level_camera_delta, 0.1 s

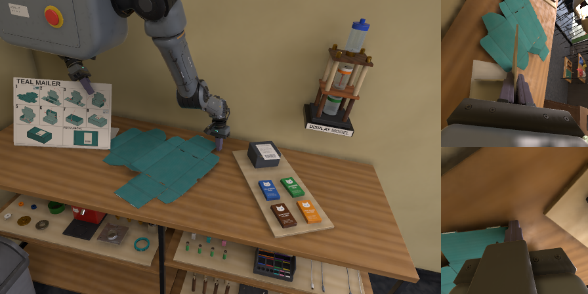R 79 821 1177, 10 99 -4, 88 -11 -46, 0. L -529 605 1226, 58 71 -40, -6 -45 -89, 10. Base. Camera 836, 6 57 82, 99 -10 0

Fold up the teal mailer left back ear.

R493501504500498501501 L504508491497504497490 B500500500
